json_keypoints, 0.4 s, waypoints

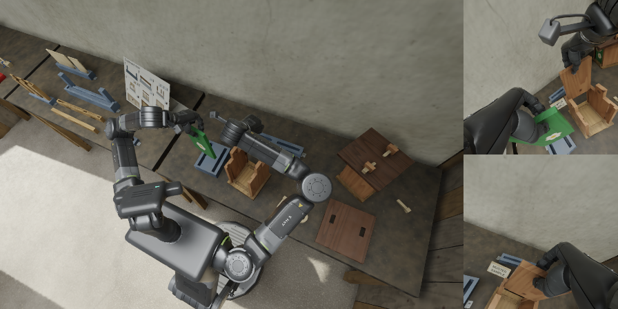R 465 -35 393, 8 13 -99, 97 -23 4, 8, tips 14 32 125, 22 55 126, 6 56 126, -10 43 56, -22 42 51. L 366 139 432, -3 -19 -98, -98 18 0, 8, tips 15 -33 124, 23 -56 126, 6 -57 125, -10 -43 56, -22 -42 51. Base. Camera 5 -315 1251, 35 31 -89, 45 -89 -13
{"right": {"points": [455.8, -50.4, 511.2, 451.1, -31.7, 391.9, 478.7, -38.4, 393.2], "thumb": [13.7, 32.4, 124.8], "index": [22.0, 55.1, 126.1], "middle": [5.8, 56.4, 125.5], "ring": [-10.0, 42.8, 55.8], "little": [-22.0, 41.9, 51.1]}, "left": {"points": [369.8, 161.2, 549.7, 352.2, 141.4, 431.9, 380.2, 136.2, 432.0], "thumb": [14.6, -33.0, 124.2], "index": [23.2, -56.2, 125.6], "middle": [5.8, -56.8, 125.0], "ring": [-10.0, -43.0, 55.8], "little": [-21.8, -41.6, 51.1]}, "base": [0.0, 0.0, 0.000]}

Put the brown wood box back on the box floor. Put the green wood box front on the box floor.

{"right": {"points": [456.4, -49.4, 385.2, 455.8, -31.9, 266.1, 475.2, -36.6, 267.0], "thumb": [16.9, 58.3, 114.9], "index": [19.6, 37.8, 118.6], "middle": [5.3, 46.6, 120.3], "ring": [-10.1, 43.1, 55.6], "little": [-21.6, 42.0, 51.3]}, "left": {"points": [369.8, 161.1, 550.3, 356.4, 140.6, 432.4, 376.0, 137.0, 432.5], "thumb": [18.0, -57.0, 115.3], "index": [21.2, -43.2, 120.6], "middle": [5.3, -46.4, 119.9], "ring": [-10.2, -43.3, 55.7], "little": [-21.4, -41.6, 51.1]}, "base": [0.1, 0.0, 0.000]}
